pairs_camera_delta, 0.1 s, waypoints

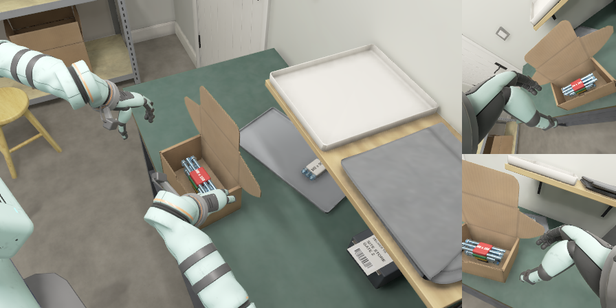R -51 106 942, -19 20 96, 94 -25 24, 59, tips 13 3 105, 18 74 105, 3 75 105. L -212 -63 969, -2 64 77, -65 57 -50, 59, tips 13 -4 105, 18 -75 106, 4 -75 105. Base. Camera 1856, 1 -64 -77

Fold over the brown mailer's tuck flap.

R: position x=+40 y=-59 z=+23 rotation rx=+12.7 ry=-2.6 rz=-4.0 grip=+1 thumb thumb_x=+0 thumb_y=+0 thumb_z=+0 index index_x=+0 index_y=+0 index_z=+0 middle middle_x=+0 middle_y=+0 middle_z=+0 | L: position x=+90 y=-28 z=-2 rotation rx=-0.3 ry=+11.4 rz=+12.5 grip=-1 thumb thumb_x=+0 thumb_y=+0 thumb_z=+0 index index_x=+0 index_y=+0 index_z=+0 middle middle_x=+0 middle_y=+0 middle_z=+1 | base forward=+0 left=+0 turn_left=+0.0
